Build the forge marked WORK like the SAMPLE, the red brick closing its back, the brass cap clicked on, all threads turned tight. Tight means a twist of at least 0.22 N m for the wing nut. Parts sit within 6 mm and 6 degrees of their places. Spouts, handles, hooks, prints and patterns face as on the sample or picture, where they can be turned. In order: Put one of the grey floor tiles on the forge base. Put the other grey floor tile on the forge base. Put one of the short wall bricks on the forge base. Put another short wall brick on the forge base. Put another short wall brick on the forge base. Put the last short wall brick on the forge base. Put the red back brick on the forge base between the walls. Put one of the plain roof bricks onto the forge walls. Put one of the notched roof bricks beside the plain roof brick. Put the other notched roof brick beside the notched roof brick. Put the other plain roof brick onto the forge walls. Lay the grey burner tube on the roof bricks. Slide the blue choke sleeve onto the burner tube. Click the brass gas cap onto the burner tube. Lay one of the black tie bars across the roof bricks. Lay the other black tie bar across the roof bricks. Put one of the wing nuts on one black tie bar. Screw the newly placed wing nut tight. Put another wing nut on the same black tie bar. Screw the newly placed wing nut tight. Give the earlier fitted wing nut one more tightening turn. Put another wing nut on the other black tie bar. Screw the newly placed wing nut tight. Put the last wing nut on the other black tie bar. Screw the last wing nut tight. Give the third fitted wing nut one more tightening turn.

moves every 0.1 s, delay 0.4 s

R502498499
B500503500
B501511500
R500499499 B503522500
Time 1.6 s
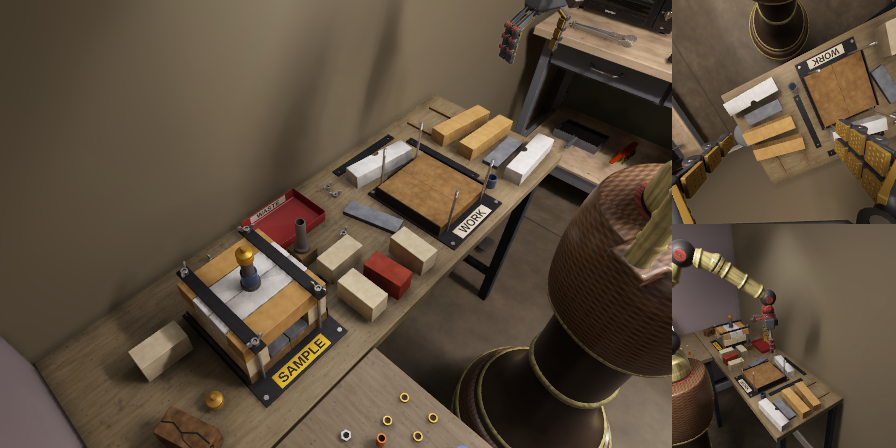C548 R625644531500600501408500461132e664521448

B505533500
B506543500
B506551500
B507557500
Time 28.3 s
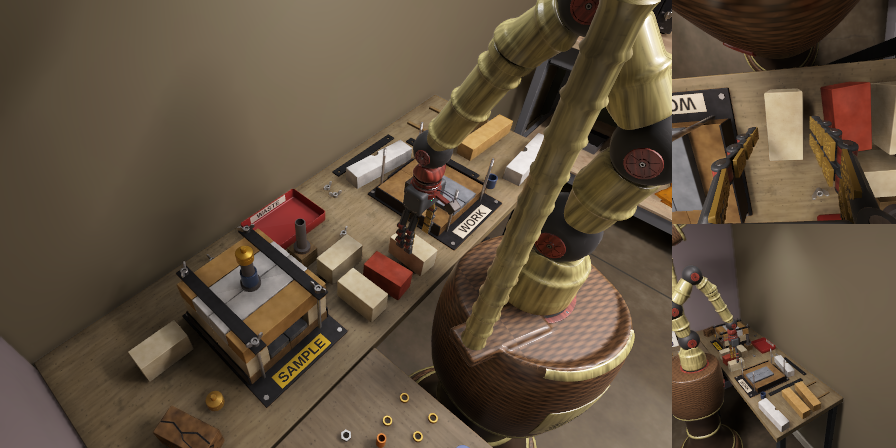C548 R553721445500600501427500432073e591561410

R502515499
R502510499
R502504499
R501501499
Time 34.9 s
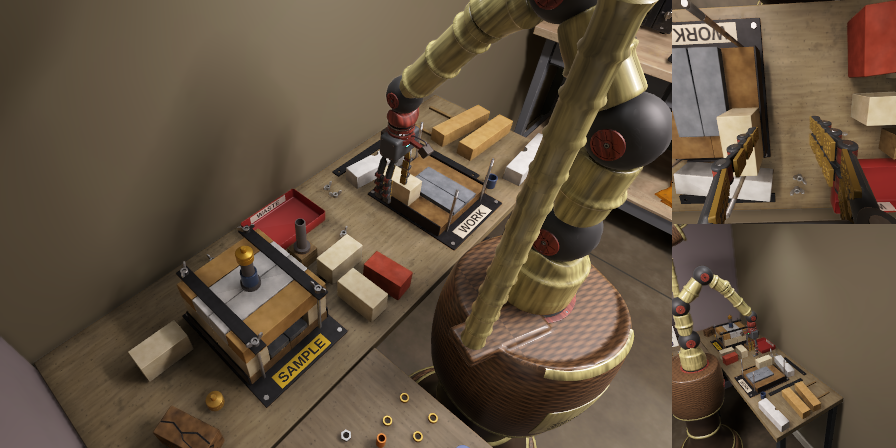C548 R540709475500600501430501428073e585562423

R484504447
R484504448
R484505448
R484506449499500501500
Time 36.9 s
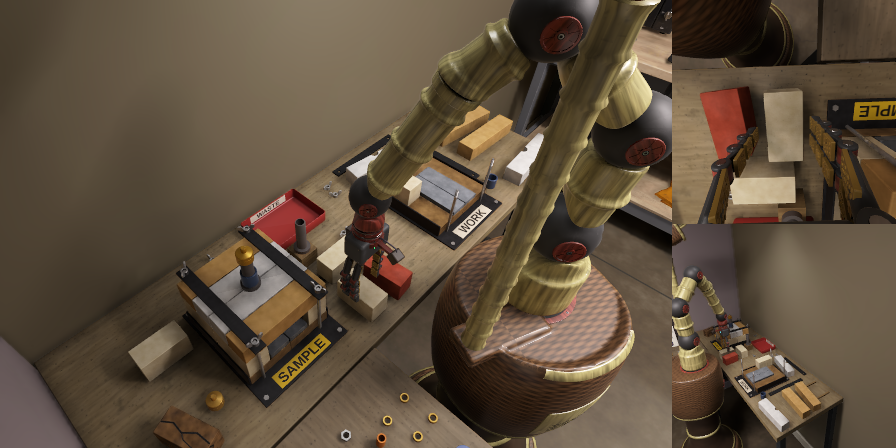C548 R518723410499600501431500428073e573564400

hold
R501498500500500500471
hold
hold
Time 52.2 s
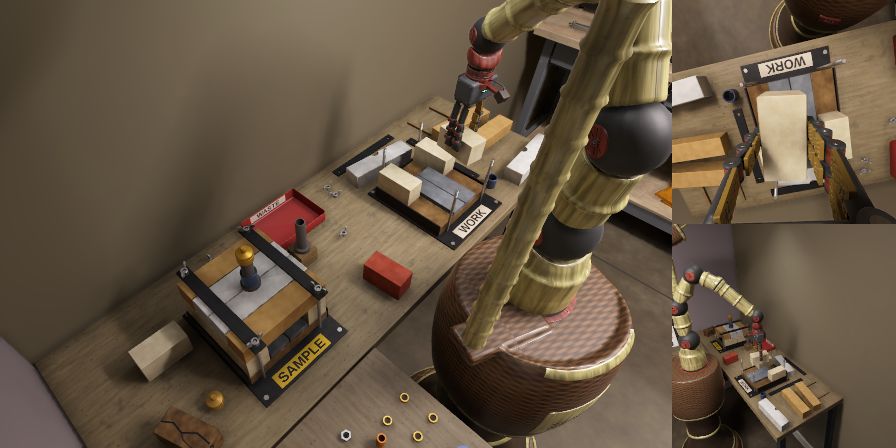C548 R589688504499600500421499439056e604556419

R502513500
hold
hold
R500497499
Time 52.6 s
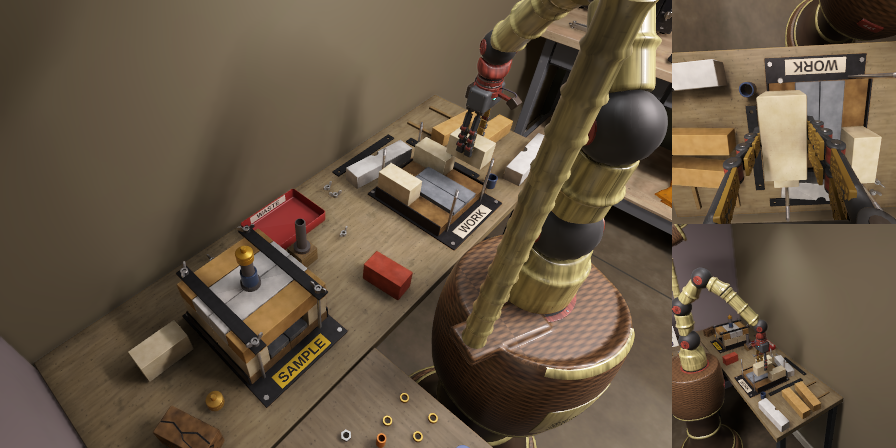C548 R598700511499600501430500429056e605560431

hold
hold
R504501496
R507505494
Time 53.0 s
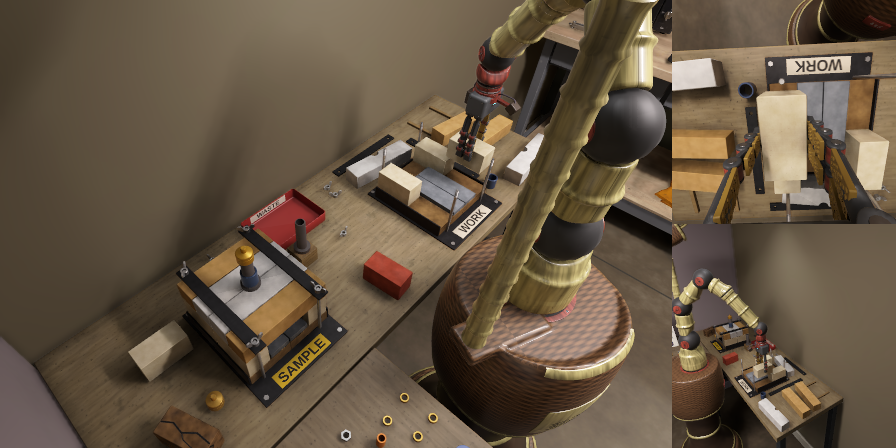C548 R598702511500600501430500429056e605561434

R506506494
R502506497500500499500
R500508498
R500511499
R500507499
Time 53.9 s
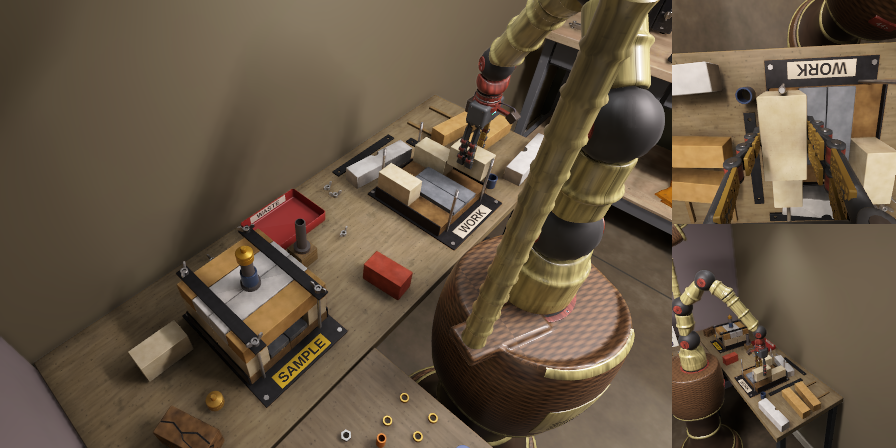C548 R599709509501600501430501429056e605563436

hold
hold
hold
hold
R501510499
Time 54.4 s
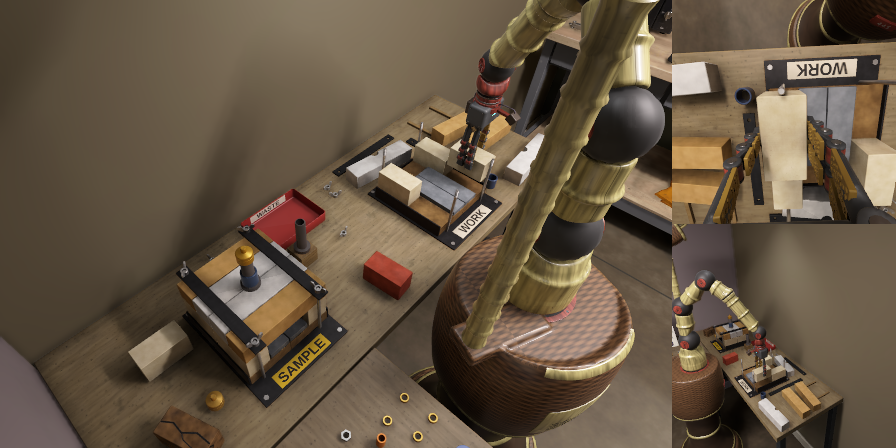C548 R600709509500600501430501429056e605563436

R501521499
R501524498
R500517499
R499511498
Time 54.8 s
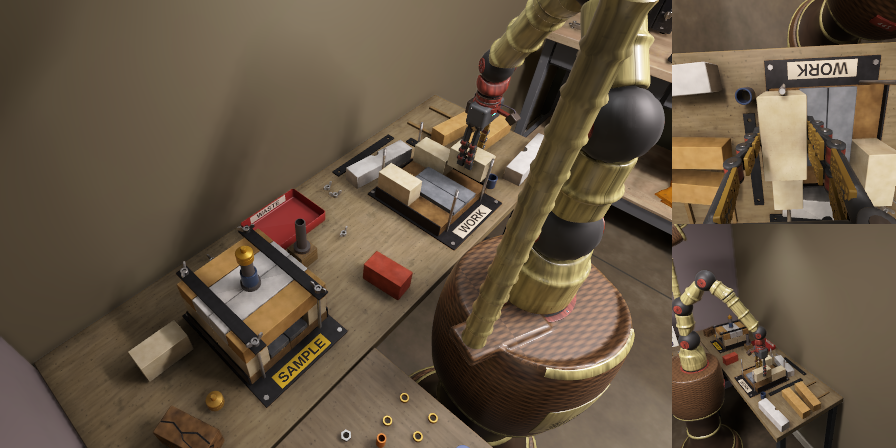C548 R600709509500600501430501429056e605563437

R499508497
R500507497
R501507499
R501504500
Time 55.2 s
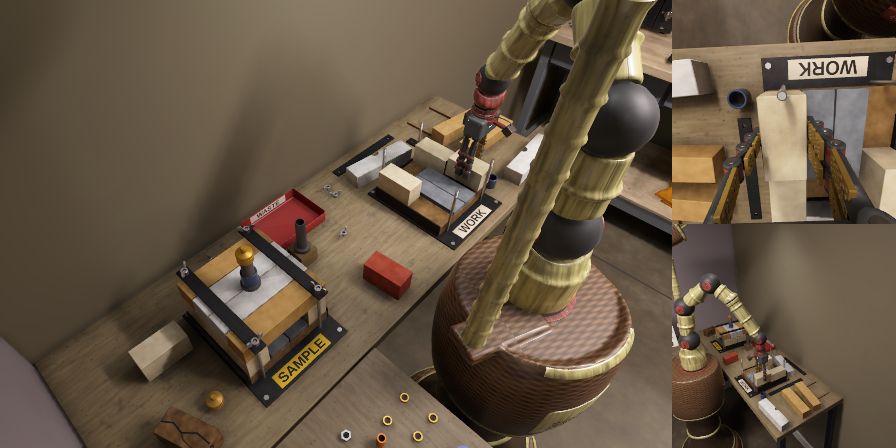C548 R600719509500600501430501429056e605567443

hold
hold
hold
R500500499500500500510
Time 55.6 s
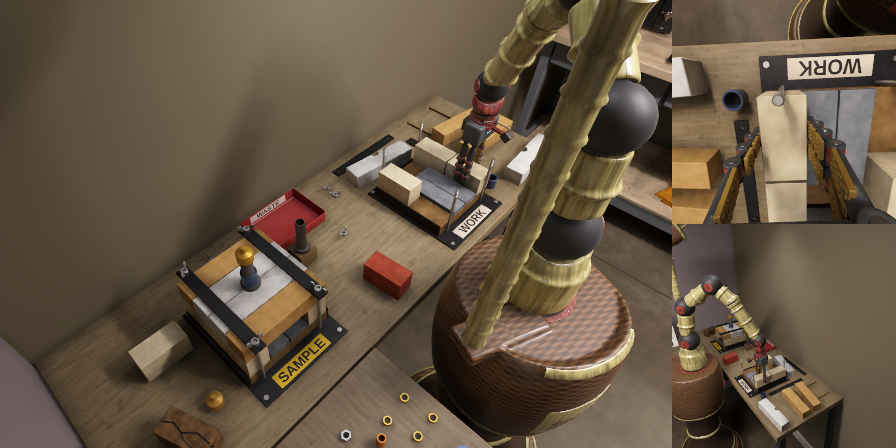C548 R600722509500600501430501429056e604569445

R500500499500500500507
hold
hold
hold
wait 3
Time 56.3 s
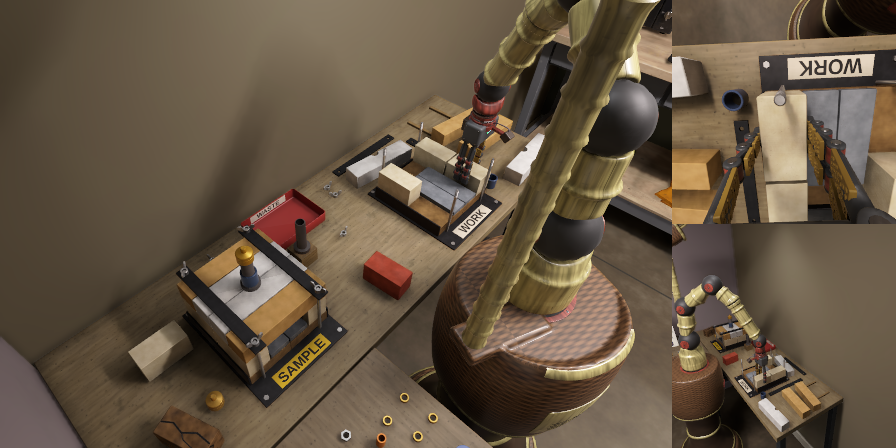C548 R600722509500600501430501429056e604570446

R500491499
R500478499
R500461499500500500510
R499448498
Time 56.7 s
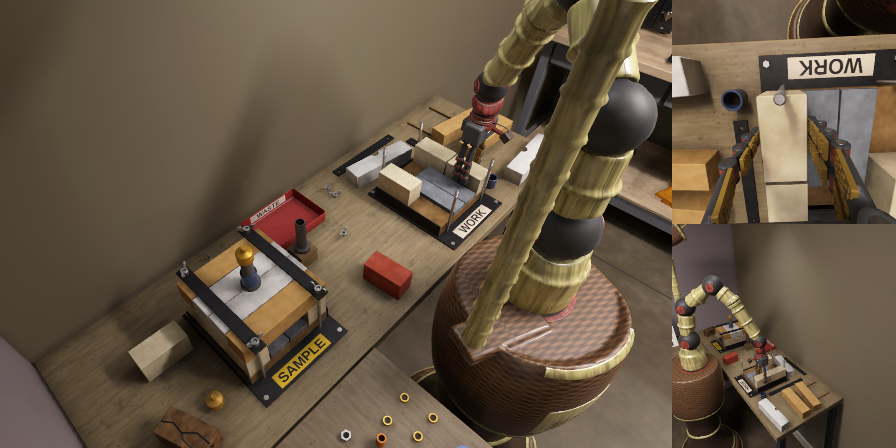C548 R600723509500600501430501429063e604570446

R488446490500497500500
R468455476500493500500
R452466465499489500500
R444474460499487500500
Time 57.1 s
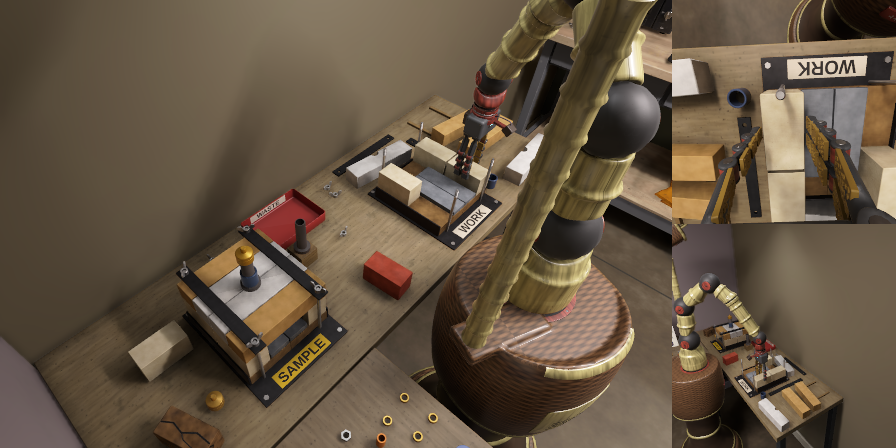C548 R599715509500600501430501429063e605566440

R443479458499487500500
R444482458499487501500
R444483459499486501500
R444484458499486501500
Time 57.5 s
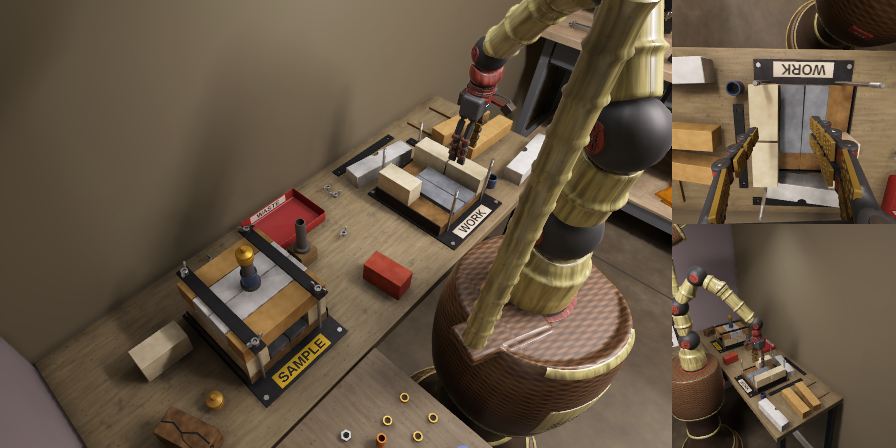C548 R588696501500600502436501423073e603558423

R443485458499486501500
R443486458498487501500
R443486458498487501500
R443486458499486502500
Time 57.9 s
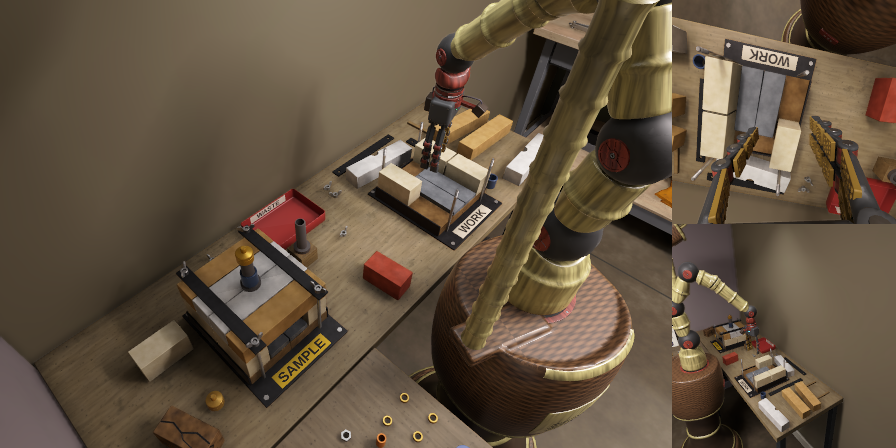C548 R564689484501600502452502412073e601554410

R443486458499486502500
R443487458498486501500
R443487458498487501500
R442487458499487501500
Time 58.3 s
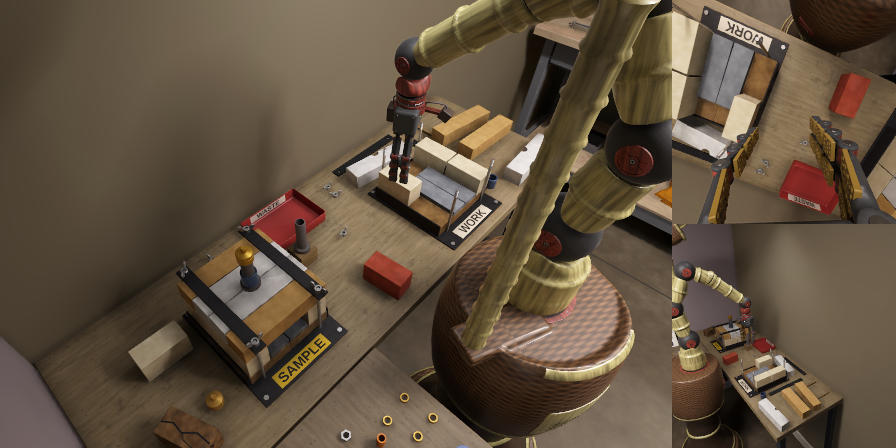C548 R540683467502600502470502405073e599553405

R443486458499486502500
R443486458499486501500
R443486458499486501500
R442486458499486501500
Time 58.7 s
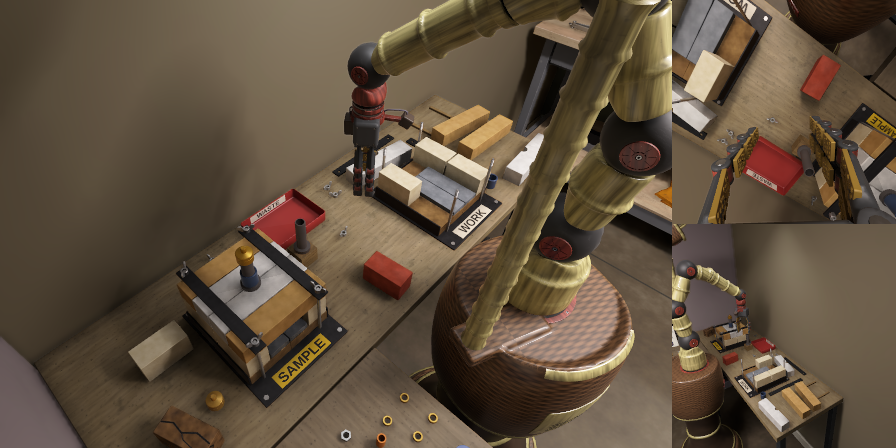C548 R516678450501600502489502401073e592553404

R442487458498487501500
R443486458499487501500
R443487458499486501500
R443486457499486502500
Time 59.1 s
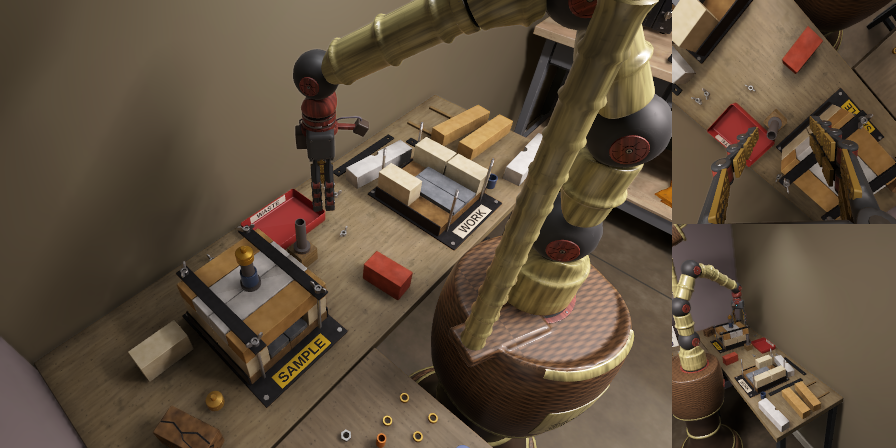C548 R492672434501600502508502400073e580555403

R443489457499486501500
R442491458499486501500
R442497458499487501500
R442503458499487501500
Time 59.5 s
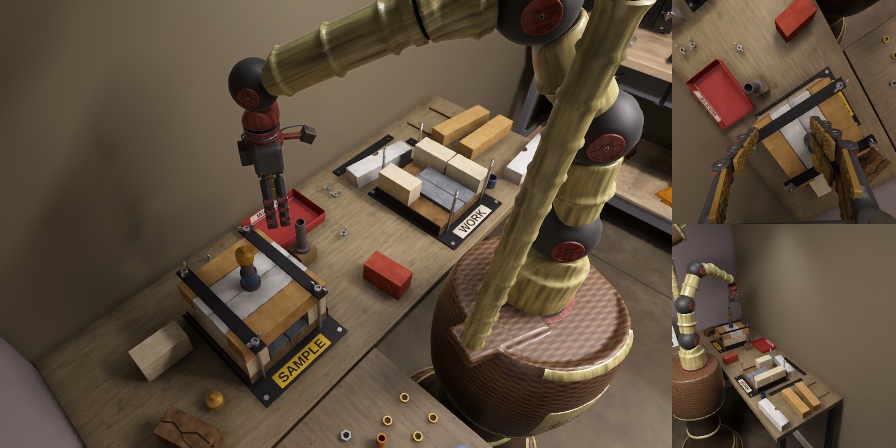C548 R468667417501600502527501404073e565559401

R444512459500486501500
R446521460500487502500
R451533463499488502500
R457545467499490501500
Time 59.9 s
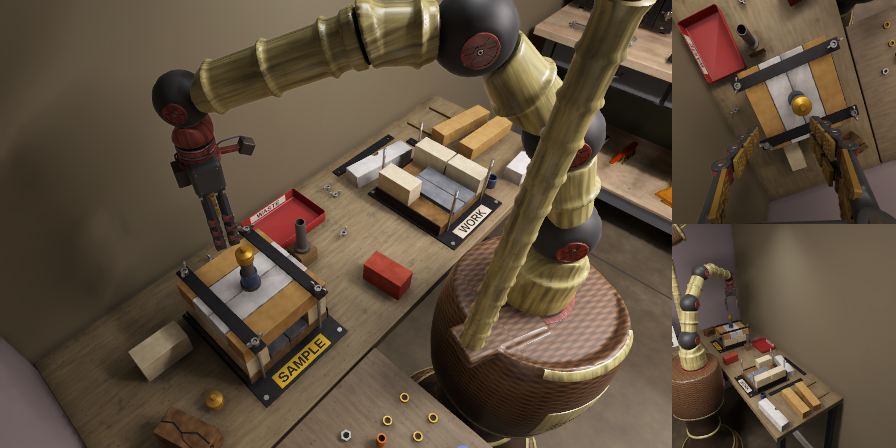C548 R443663399501600501545500411073e546568396

R465555474500491501500
R473562480500493502500
R482562486499495502500
R490559491
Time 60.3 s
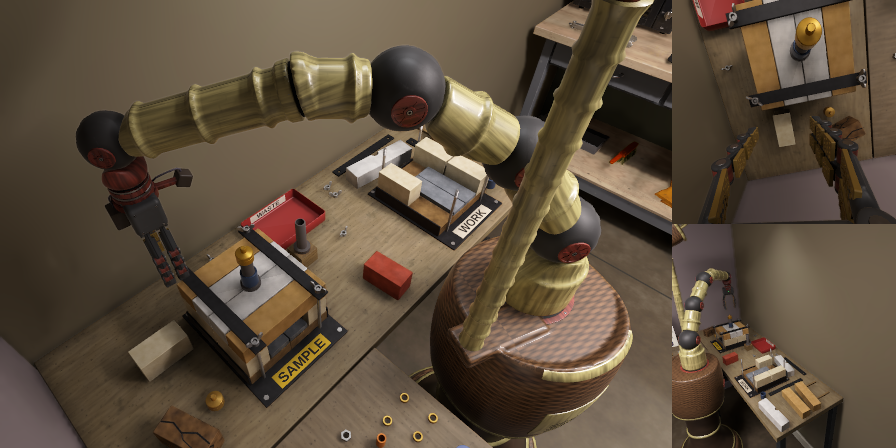C548 R421671383501600501561500421073e525586389

R495553495500498501500
R498547497
R500539499
R501531500
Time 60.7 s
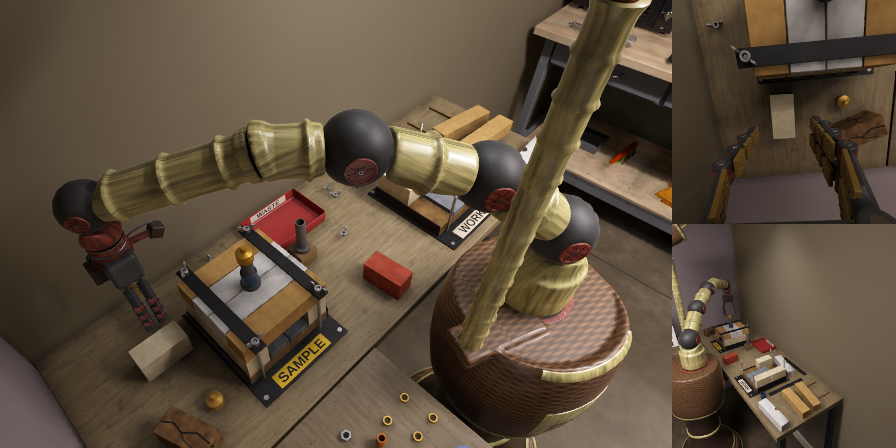C548 R408696374501600501569500427073e512605384

R502519500
R502508500
hold
hold
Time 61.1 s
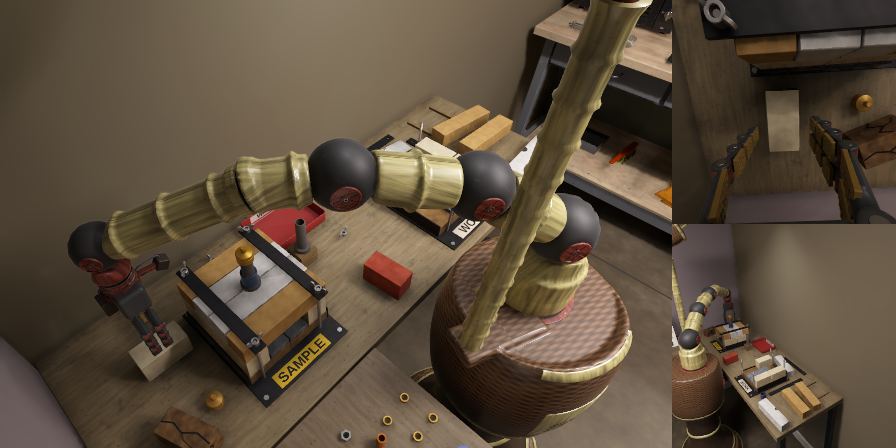C548 R406716373501600501570500429073e507616383

hold
hold
hold
R503498499
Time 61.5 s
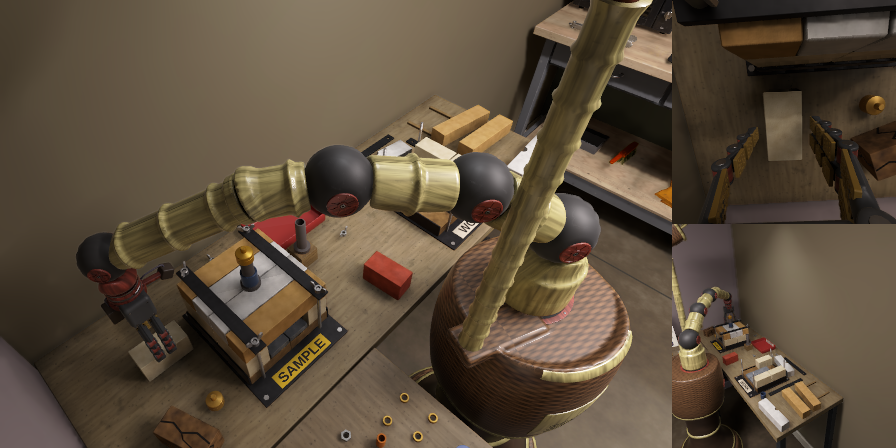C548 R406721373500600501570501429073e506618383

hold
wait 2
R501506500500500501500
R501514500
R502520500
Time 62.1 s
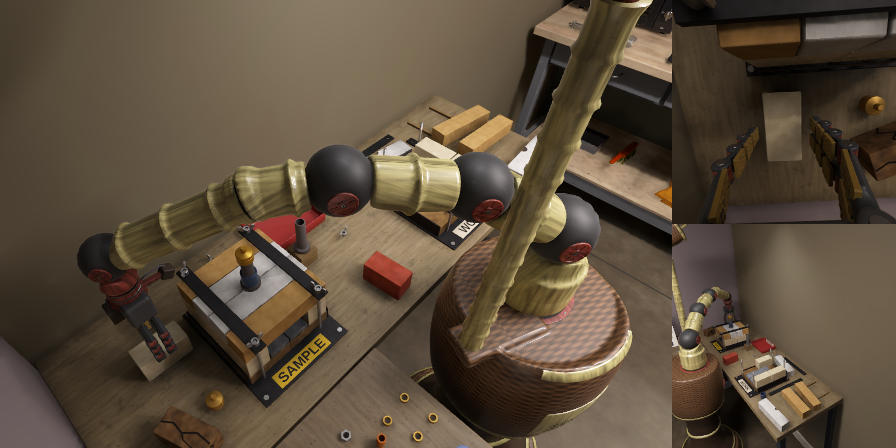C548 R406721373500600501570501429073e506618383

R501518500
R501513500
R502509500
hold
hold
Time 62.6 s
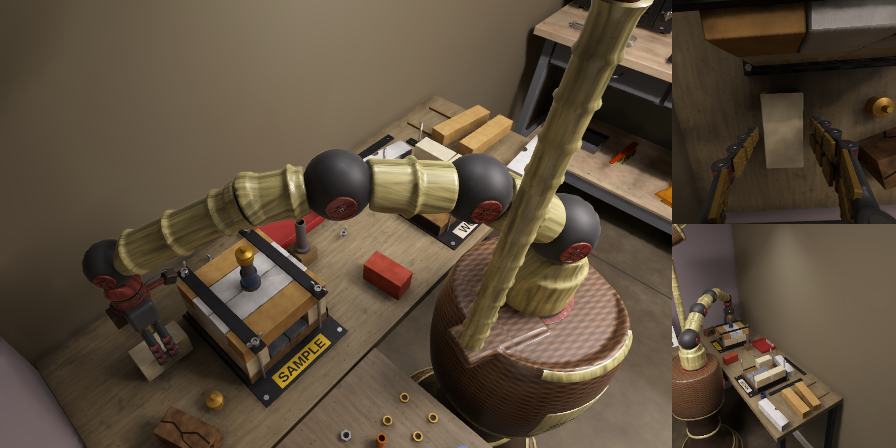C548 R406727373499600501570501429073e506621383

hold
R502498499499500500471
hold
hold
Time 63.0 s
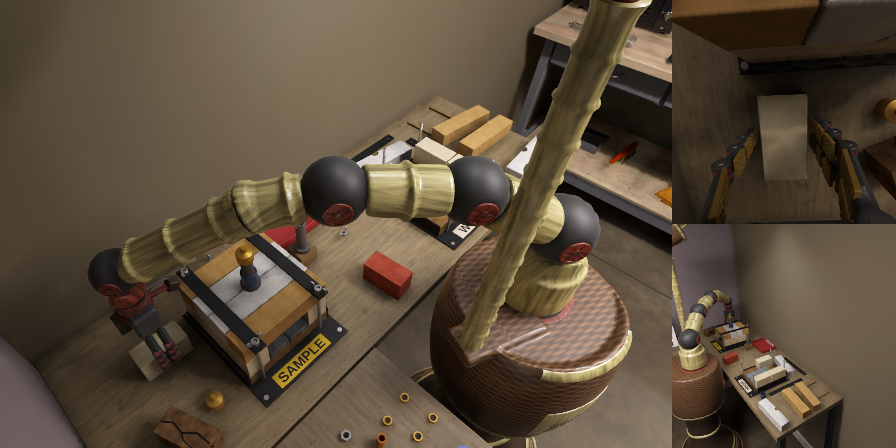C548 R406732373499600501570501429073e505623383

R502498500
hold
hold
hold
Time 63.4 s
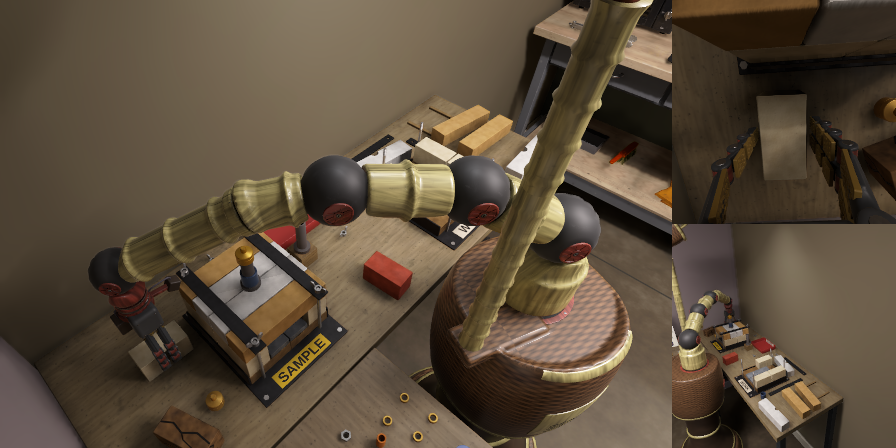C548 R406732373499600500570500429073e505623383

hold
hold
hold
hold
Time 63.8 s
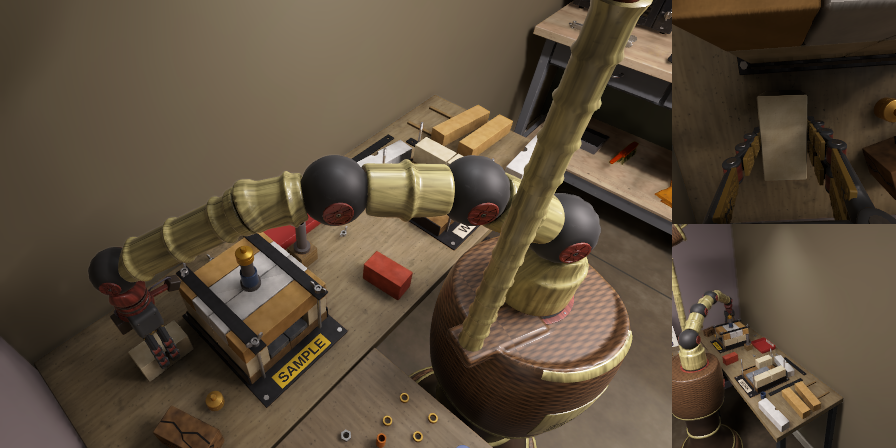C548 R406732373499600500570500429056e505623383

hold
R502485500
R501470499
R500452499
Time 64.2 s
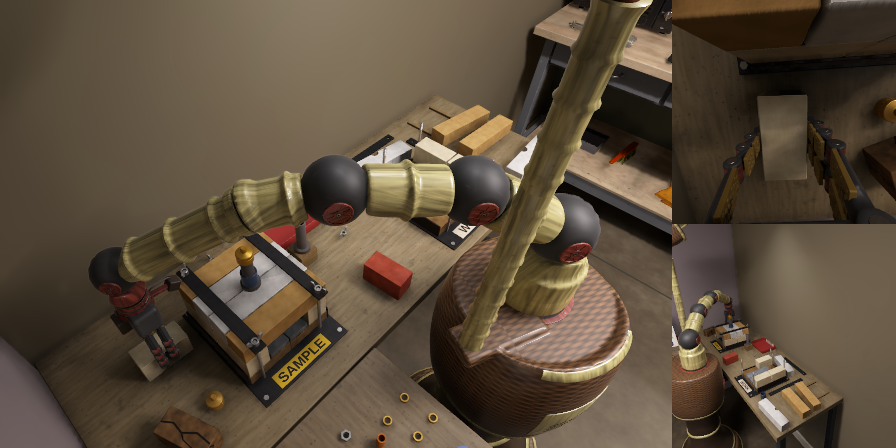C548 R406732373499600500570500429056e505623383

R502442499
R502434500
R502430500
R502429500
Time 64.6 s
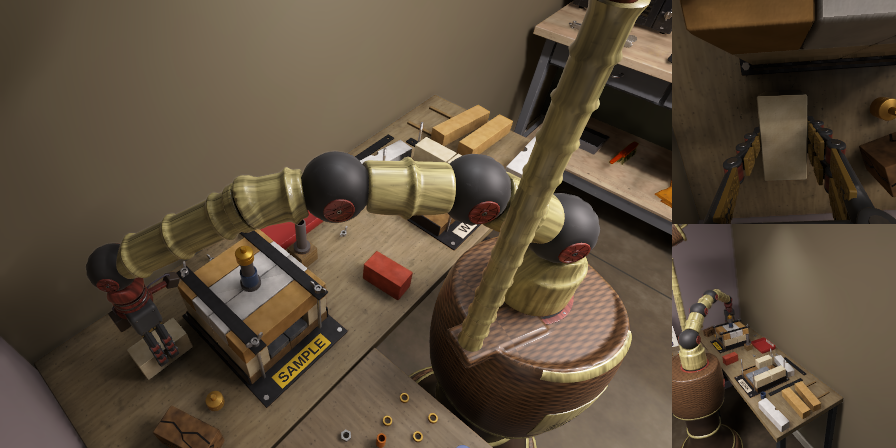C548 R406727373499600500570500429056e506620383

R503429500500501500500
R509429504501502500500
R517431510501504500500
R529439518500507500500
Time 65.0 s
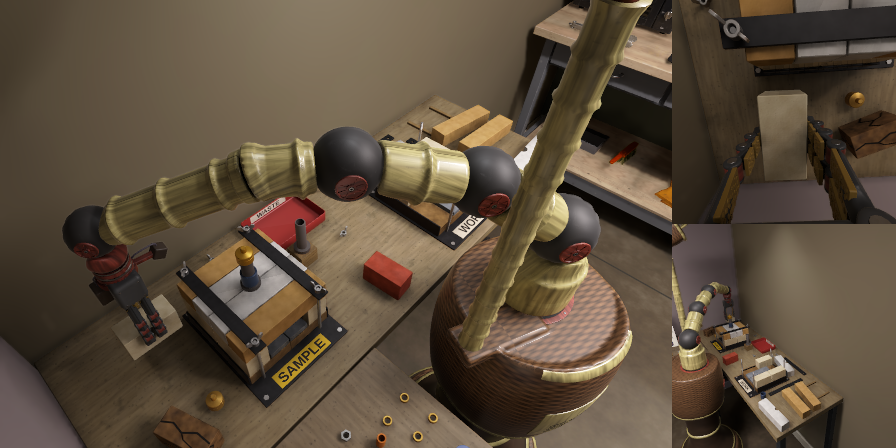C548 R406702373499600500570501429056e510609384

R539447525500510500500
R548460531500513499500
R553471534500515499500
R557483536500516499500
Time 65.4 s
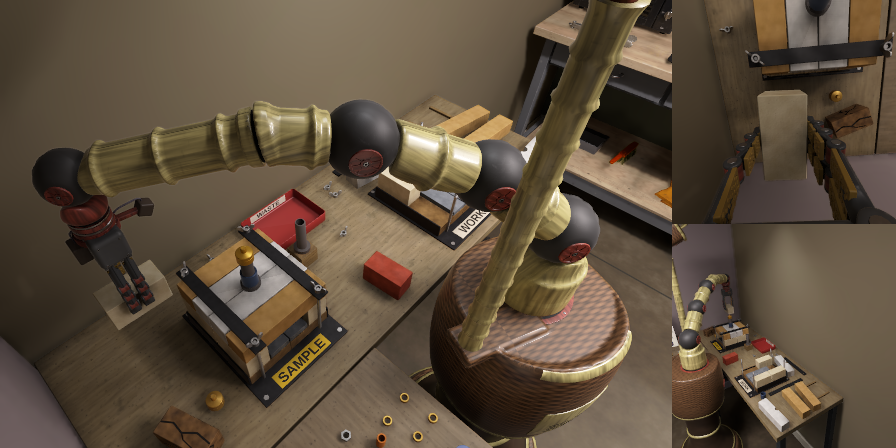C548 R409674375499600501568501427056e516597385

R558489537500516499500
R559496538500516499500
R558501538501516499500
R559505538501515499500
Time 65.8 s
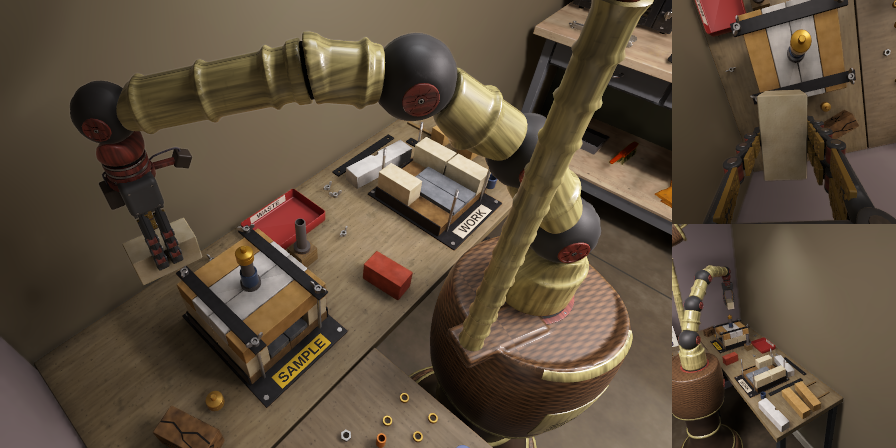C548 R427658387498600500554501416056e533577391

R558506537500515499500
R558507538500516499500
R558508538500516499500
R559509538501516499500
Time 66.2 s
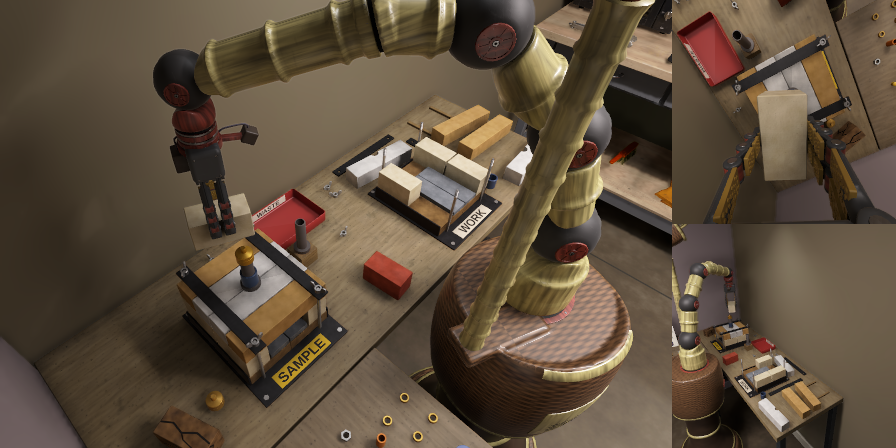C548 R450656403498600500534501406056e555563397

R559509537501516499500
R558508537501516499500
R557508537500516499500
R558508538500516499500
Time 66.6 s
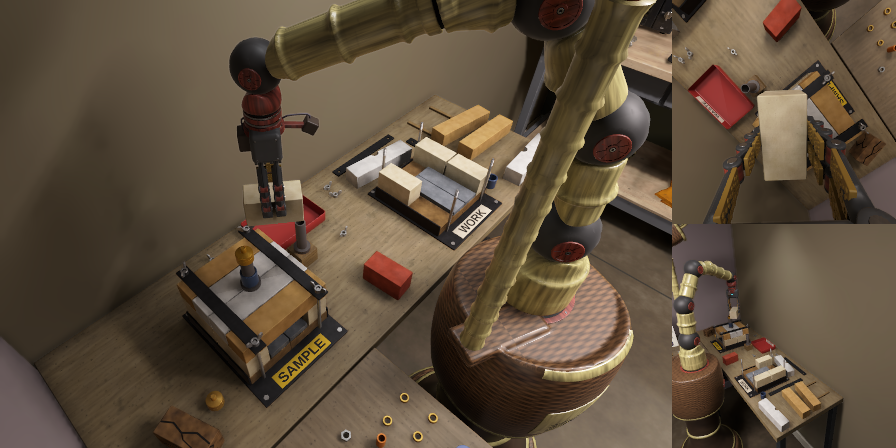C548 R474660418498600500512500401056e573556401

R558509538501515499500
R558509538501515499500
R558510537501516499500
R558511537501516499500
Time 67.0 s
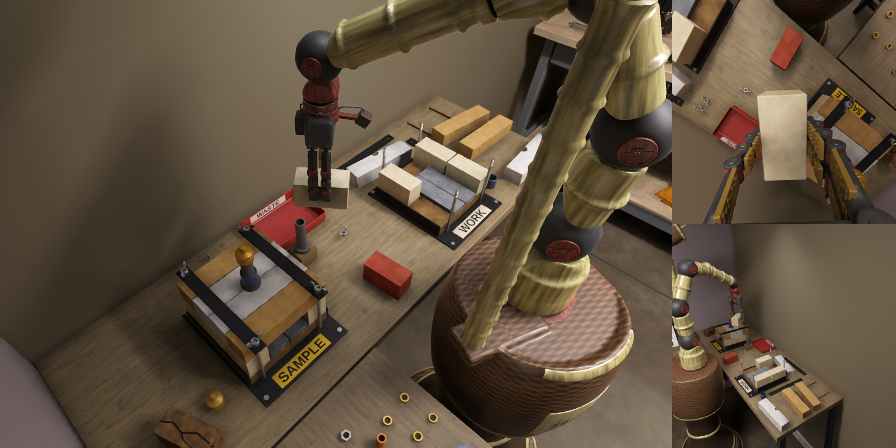C548 R498664434498600500489500401056e590553401

R557513538501515499500
R557515538501515498500
R556519537501515498500
R554523535501515499500
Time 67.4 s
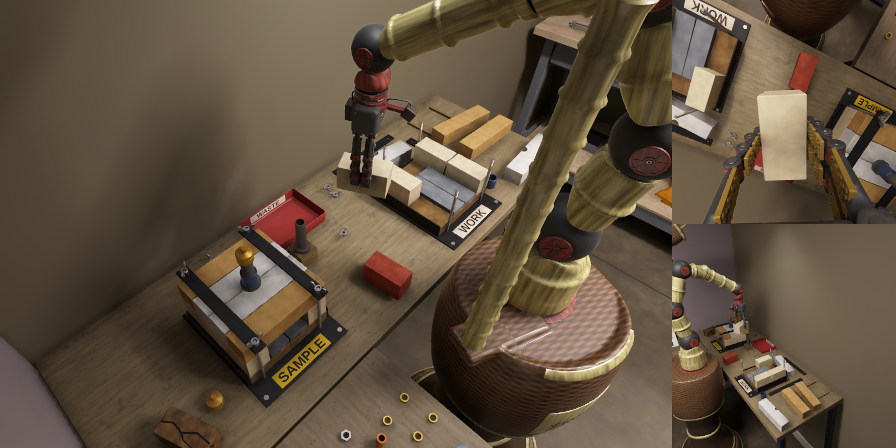C548 R521669449498600500467499406056e601552399

R551526533501514499500
R544529528501512499500
R536532523501509499500
R527533517501507499500
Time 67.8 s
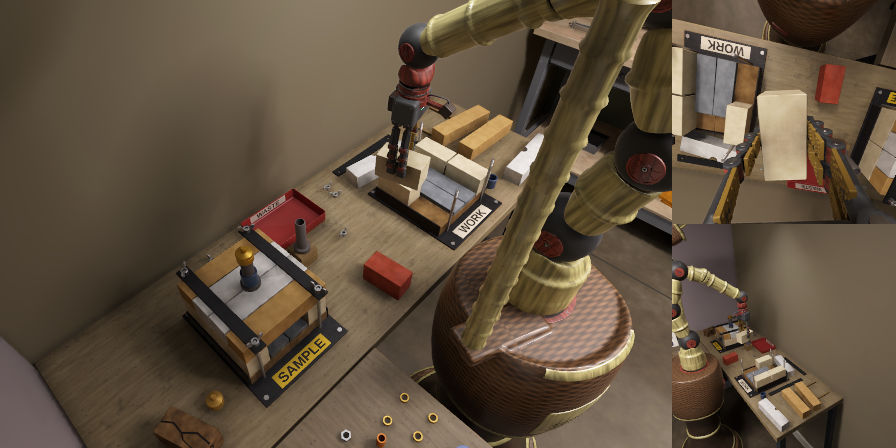C548 R544676465499600500448499415056e605552398

R519532511501505499500
R511528506
R505522502
R502512500
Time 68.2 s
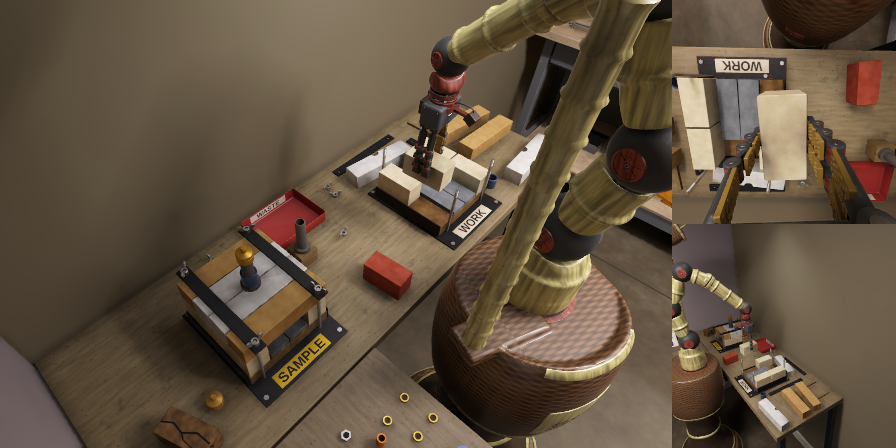C548 R562688477498600500434499425056e603554405

hold
hold
hold
R505503496
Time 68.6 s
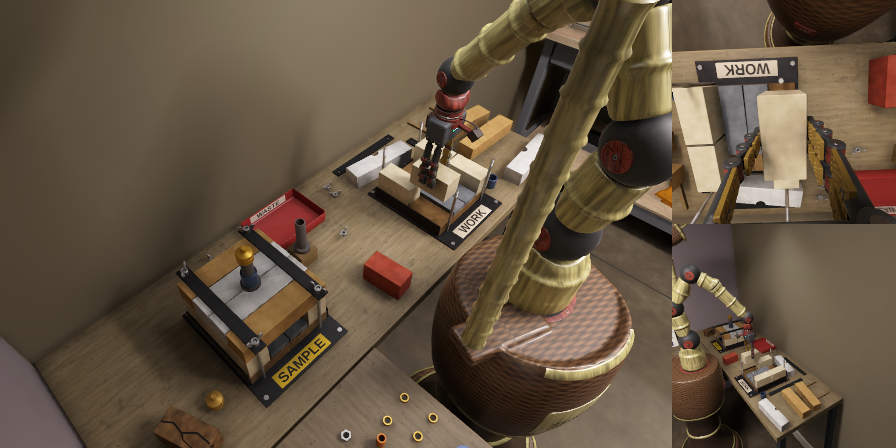C548 R567700480500600501430500428056e600557413

R507507493
R506507494499500499500
R503505498
R502508499500500500500
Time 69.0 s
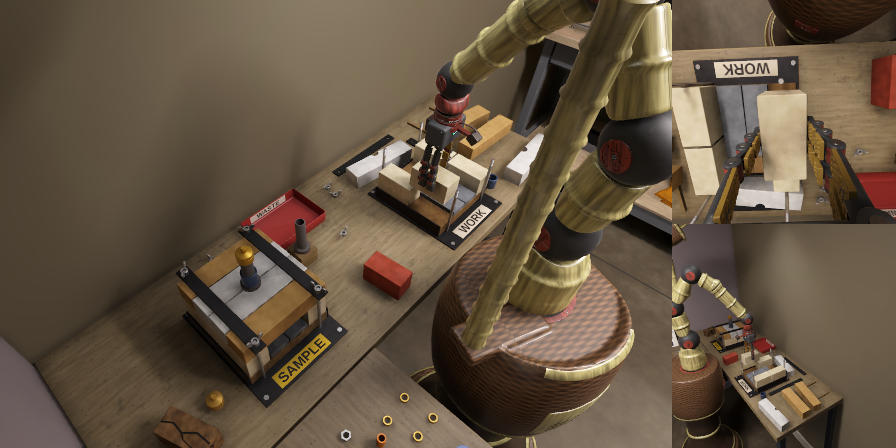C548 R567702480499600501430500428056e599557414

R501511500
R502507499
hold
hold
